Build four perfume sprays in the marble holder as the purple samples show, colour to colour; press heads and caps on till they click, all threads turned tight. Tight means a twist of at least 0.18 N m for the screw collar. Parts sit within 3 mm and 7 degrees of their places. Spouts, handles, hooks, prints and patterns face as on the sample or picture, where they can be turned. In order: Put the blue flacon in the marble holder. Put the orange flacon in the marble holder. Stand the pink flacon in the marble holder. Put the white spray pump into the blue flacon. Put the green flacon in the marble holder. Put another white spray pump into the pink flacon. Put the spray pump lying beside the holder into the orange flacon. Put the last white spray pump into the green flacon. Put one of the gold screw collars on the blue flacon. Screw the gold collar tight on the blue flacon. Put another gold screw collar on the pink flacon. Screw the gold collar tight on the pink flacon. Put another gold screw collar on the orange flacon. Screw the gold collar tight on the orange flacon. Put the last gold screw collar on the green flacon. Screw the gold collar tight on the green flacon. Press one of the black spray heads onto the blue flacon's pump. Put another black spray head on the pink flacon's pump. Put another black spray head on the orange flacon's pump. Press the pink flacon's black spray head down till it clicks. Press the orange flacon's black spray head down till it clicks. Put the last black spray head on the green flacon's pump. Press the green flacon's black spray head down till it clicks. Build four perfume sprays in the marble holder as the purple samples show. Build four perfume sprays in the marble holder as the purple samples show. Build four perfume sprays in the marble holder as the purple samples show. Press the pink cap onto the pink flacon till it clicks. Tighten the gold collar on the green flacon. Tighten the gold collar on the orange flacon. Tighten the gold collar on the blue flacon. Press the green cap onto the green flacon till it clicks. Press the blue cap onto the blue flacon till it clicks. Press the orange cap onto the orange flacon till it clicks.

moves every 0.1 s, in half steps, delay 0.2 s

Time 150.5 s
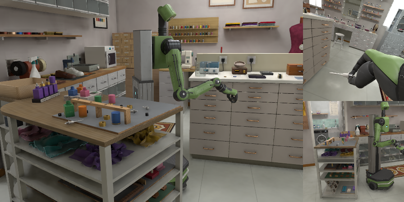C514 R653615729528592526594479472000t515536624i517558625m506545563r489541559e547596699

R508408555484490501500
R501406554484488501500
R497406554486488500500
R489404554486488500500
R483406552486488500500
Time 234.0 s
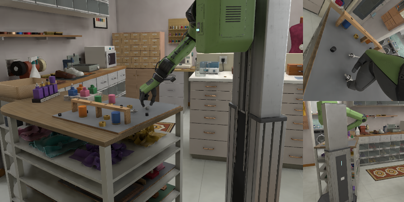C514 R493584581492596526409503459015t515525625i516568626m506543574r490540566e565499628

R521504512
R520496514499500502500
R520492514
hold
hold
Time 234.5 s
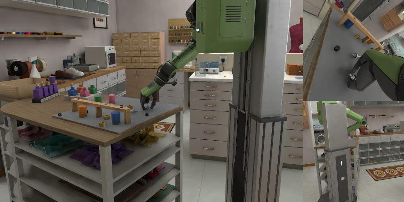C514 R494588580490597524409501458015t515525625i516568626m506543574r490540566e573506624

R520490514
R520490517
hold
R520490514
hold
hold
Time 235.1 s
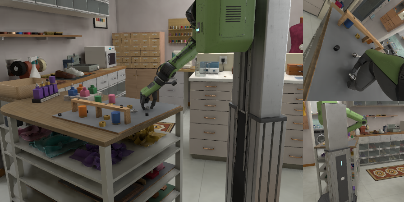C514 R494587580490597524409501458015t515525625i516568626m506543574r490540566e572505624

Rt500506500i500495500
hold
Rt500506500i500494500
Rt500505500i500494500
Rt499505500i500494500
Rt500505500i501494500
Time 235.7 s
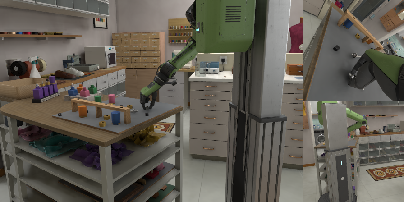C514 R493587580490597524409501458006t515532625i516562626m506543574r490540566e572505624

Ri501497500
Rt501505498i501495498
Rt501509496i501490496m500500497r500500498
Rt501512495i502487495r500500497
Rt501512496i502489496m500500497r500500497
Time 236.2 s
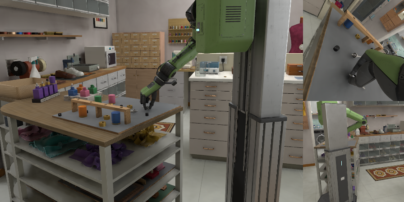C514 R493587580490597524409501458001t515535625i516558626m506543574r490540566e572505624

Ri502489496m500500497r500500497
Rm500500497r500500497
Rm500500497r500500497
hold
Rm500500498r500499501
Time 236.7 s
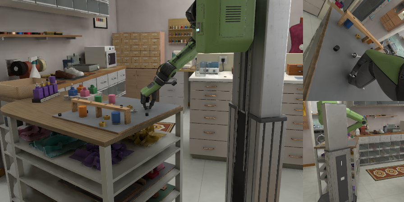C514 R494587580490597524409501458000t515535624i516557625m506544569r490540561e572505624

hold
hold
Rr500499501
hold
Rr500499501
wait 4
R519482515501500498500
R519472515502500497500
R515462513503502495500
R515460510505502496500
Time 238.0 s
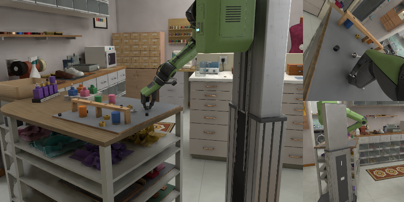C514 R494587580490597524409501458000t515535624i516557625m507544566r490538562e571504625

R516470511504502498500
hold
R519490515
R519490515500500500500
hold
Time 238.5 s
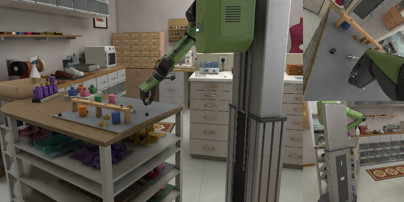C514 R493581580494596527409505459000t515535624i516557625m507544566r490538562e563496628

hold
hold
B500500498
B500500494
B500500488
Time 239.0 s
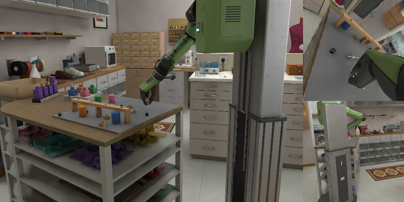C514 R493581580494596527409506460000t515535624i516557625m507544566r490538562e562496629

B500500482
B500500477
B500500473
B500500468
R518494513 B500500464
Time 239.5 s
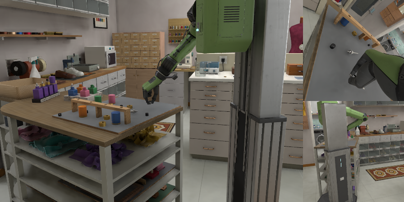C514 R498581585496596527407506465000t515535624i516557625m507544566r490538562e567496630

B500500459
B500500455
B500500450
B500500446
B500500442
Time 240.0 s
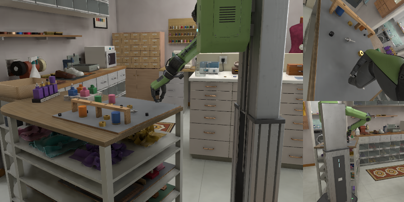C514 R509581596499596528403506478000t515535624i516557625m507544566r490538562e584496630

B500500438
B499500430
B498500427
B499500425
B500500424
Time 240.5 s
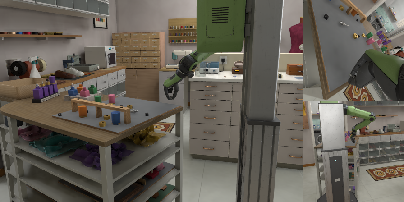C514 R529581610505596527400506499000t515535624i516557625m507544566r490538562e609496628

R521492505 B500500422
B500500421
B500500418
B501500414
B500500412
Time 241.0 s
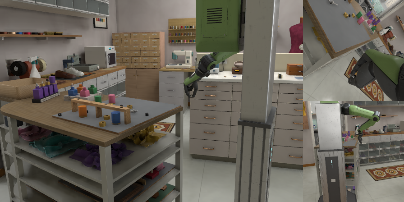C514 R560581621513596525404506527000t515535624i516557625m507544566r490538562e640496616

B500500410
B500500409
B501500408
B500500408
B500500407
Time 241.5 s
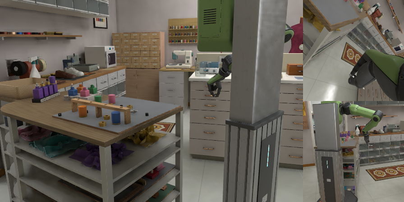C514 R596581622520596520417506555000t515535624i516557625m507544566r490538562e671496593

B500500407
B500500406
B500500407
B499500407
B498499404
